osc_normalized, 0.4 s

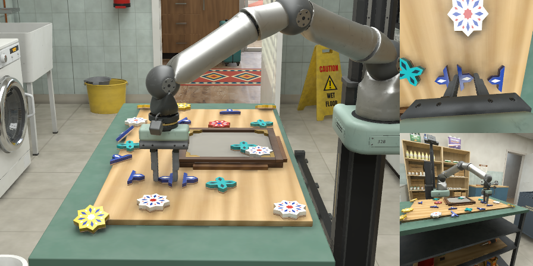R 386 -595 33, 0 0 -100, -2 -100 0, 34. Camera 1588 -478 529, -95 -3 -31, -3 100 -1

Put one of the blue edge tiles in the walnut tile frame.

[-0.014, 0.010, 0.091, 0.000, 0.000, 0.000, 1.00]
